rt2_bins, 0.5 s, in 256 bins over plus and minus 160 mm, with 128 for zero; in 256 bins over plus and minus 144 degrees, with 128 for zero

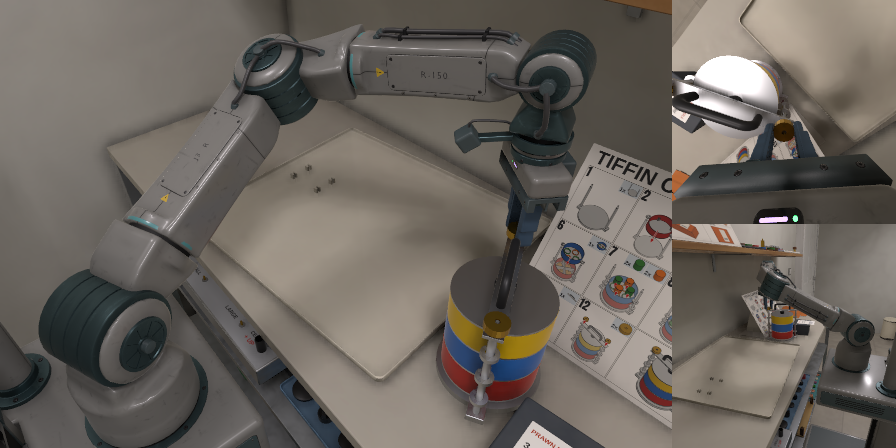R 555 -208 208, 0 0 -100, 58 82 0, 27. Base. Camera 55 -482 668, 45 62 -64, 79 -62 -5

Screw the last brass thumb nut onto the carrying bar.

0 127 127 128 128 128 127 157 128 128 128
